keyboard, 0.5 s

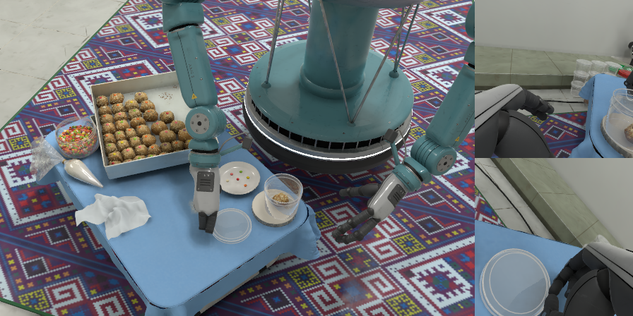R -44 841 619, 0 100 0, -7 0 -100, 0, tips 18 38 106, 19 53 108, 6 44 69. L 235 819 634, -73 65 18, 24 0 97, 96, tips 15 12 123, 21 -106 124, 4 -106 125. Camera 851, 1 72 70, 100 -2 0

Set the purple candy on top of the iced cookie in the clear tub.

R> f4 thumb 0 -1 0
